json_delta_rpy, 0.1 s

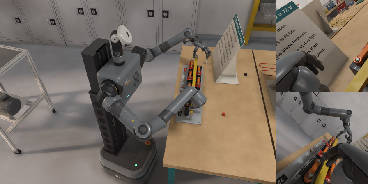R 487 104 138, -7 21 -97, -41 89 22, 72, tips -7 4 120, 28 93 125, 6 93 125, -13 40 66. L 414 625 136, 20 -5 -98, -97 9 -20, 83, tips 41 8 121, 28 -92 124, 6 -92 125, -13 -40 67. Base. Camera 729 -948 1229, -37 63 -68, 89 45 -7

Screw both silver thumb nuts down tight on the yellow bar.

{"right": {"position": {"x": -0.3, "y": 0.8, "z": -0.1}, "grip": 0.99}, "left": {"grip": 0.82, "thumb": {"thumb_x": -0.3, "thumb_y": -2.0, "thumb_z": 0.1}}}
